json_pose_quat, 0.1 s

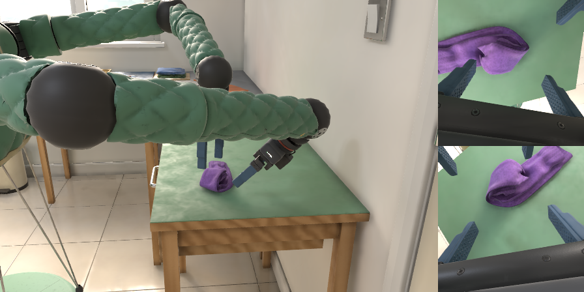R 804 -229 835, -58 33 -74, 49 87 0, 106. L 716 -192 859, -5 -11 -99, -43 -90 13, 100. Base. Camera 670 -1067 1220, 7 93 -35, 100 -8 0
{"right": {"position": [0.804, -0.229, 0.835], "rotation": [0.347, -0.238, -0.902, -0.092], "gripper": 0.106}, "left": {"position": [0.716, -0.192, 0.859], "rotation": [0.062, 0.973, -0.221, -0.013], "gripper": 0.100}, "base": [0.000, 0.000, 0.000]}

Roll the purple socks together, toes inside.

{"right": {"position": [0.804, -0.228, 0.835]}, "left": {"position": [0.713, -0.197, 0.848], "rotation": [0.016, 0.975, -0.221, -0.006], "gripper": 0.103}}
